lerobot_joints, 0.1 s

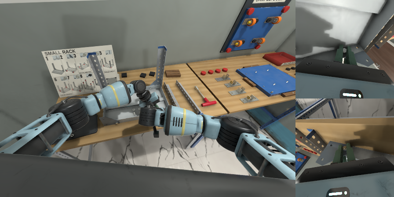R joints 75 9 -89 91 23 -100 58, 492 -34 24, 54 -29 -79, -25 84 -48, 12. L joints 79 13 -78 60 98 -65 -133, 523 -26 23, -16 -58 -80, 24 -81 54, 12. Torso joints 478. Base. Head 5 49. Camera 142 7 576, 66 5 -75, 8 -100 0
{"right_j1.pos": 74.9, "right_j2.pos": 8.9, "right_j3.pos": -89.2, "right_j4.pos": 91.3, "right_j5.pos": 23.3, "right_j6.pos": -100.4, "right_j7.pos": 57.6, "right_grip.pos": 11, "left_j1.pos": 78.6, "left_j2.pos": 12.6, "left_j3.pos": -77.5, "left_j4.pos": 60.4, "left_j5.pos": 98.0, "left_j6.pos": -64.9, "left_j7.pos": -132.7, "left_grip.pos": 11, "t1.pos": 477.5, "forward.pos": 0.0, "left.pos": 0.0, "turn_left.pos": 0.0, "pan.pos": 4.6, "tilt.pos": 48.7}

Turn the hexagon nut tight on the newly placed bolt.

{"right_j1.pos": 70.7, "right_j2.pos": 18.7, "right_j3.pos": -79.6, "right_j4.pos": 98.3, "right_j5.pos": 30.6, "right_j6.pos": -85.1, "right_j7.pos": 57.5, "right_grip.pos": 0, "left_j1.pos": 78.5, "left_j2.pos": 12.3, "left_j3.pos": -77.4, "left_j4.pos": 60.1, "left_j5.pos": 98.4, "left_j6.pos": -65.3, "left_j7.pos": -133.2, "left_grip.pos": 2, "t1.pos": 477.3, "forward.pos": 0.0, "left.pos": 0.2, "turn_left.pos": 0.0, "pan.pos": 4.7, "tilt.pos": 48.7}
